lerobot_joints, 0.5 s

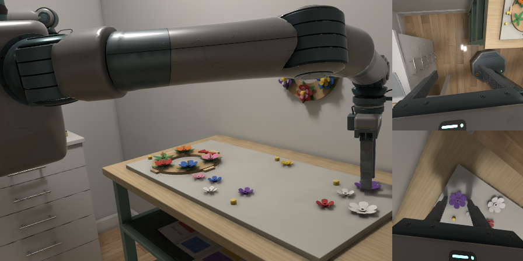R joints 93 54 -109 70 -82 75 -94, 674 -522 42, 0 0 -100, -95 -31 0, 63. L joints 17 113 -5 129 115 -86 34, 353 474 274, 0 0 -100, 0 -100 0, 128. Torso joints 682. Base. Camera -174 -881 401, 64 73 -23, 74 -67 -9
{"right_j1.pos": 93.4, "right_j2.pos": 54.2, "right_j3.pos": -109.2, "right_j4.pos": 69.5, "right_j5.pos": -82.4, "right_j6.pos": 75.3, "right_j7.pos": -94.0, "right_grip.pos": 49, "left_j1.pos": 17.4, "left_j2.pos": 112.6, "left_j3.pos": -5.3, "left_j4.pos": 129.0, "left_j5.pos": 114.9, "left_j6.pos": -86.3, "left_j7.pos": 33.7, "left_grip.pos": 100, "t1.pos": 682.4, "forward.pos": 0.0, "left.pos": 0.0, "turn_left.pos": 0.0}

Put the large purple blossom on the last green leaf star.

{"right_j1.pos": 92.2, "right_j2.pos": 54.0, "right_j3.pos": -109.1, "right_j4.pos": 69.2, "right_j5.pos": -82.6, "right_j6.pos": 74.3, "right_j7.pos": -93.7, "right_grip.pos": 49, "left_j1.pos": 17.4, "left_j2.pos": 112.6, "left_j3.pos": -5.3, "left_j4.pos": 129.1, "left_j5.pos": 114.9, "left_j6.pos": -86.3, "left_j7.pos": 33.7, "left_grip.pos": 100, "t1.pos": 682.4, "forward.pos": 0.0, "left.pos": 0.2, "turn_left.pos": 0.0}
